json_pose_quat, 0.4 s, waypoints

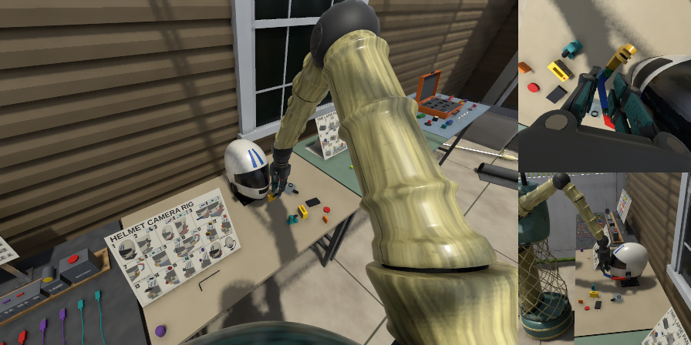R 787 -292 997, 1 0 -100, 76 65 1, 24. Base. Head -15 40. Camera 133 -23 1685, 74 -19 -64, -26 -97 0
{"arm": {"position": [0.787, -0.292, 0.997], "rotation": [0.007, 0.417, 0.909, 0.001], "gripper": 0.024}, "base": [0.000, 0.000, 0.000], "head": [-0.258, 0.699]}

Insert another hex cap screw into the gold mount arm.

{"arm": {"position": [0.741, -0.231, 1.071], "rotation": [-0.004, 0.410, 0.912, 0.001]}}
